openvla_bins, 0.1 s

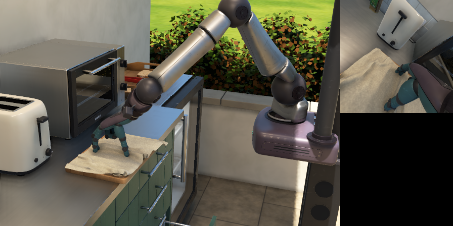R -184 117 1366, -4 94 35, -96 -13 24, 88, tips 15 -5 125, 23 98 125, 6 98 125, -10 40 66, -21 39 59. Camera 1535, 3 -94 -35

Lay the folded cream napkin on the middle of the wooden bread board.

127 123 124 128 126 127 175 128 137 128 128 124 128 128 124 128 128 128 127 128 128 126
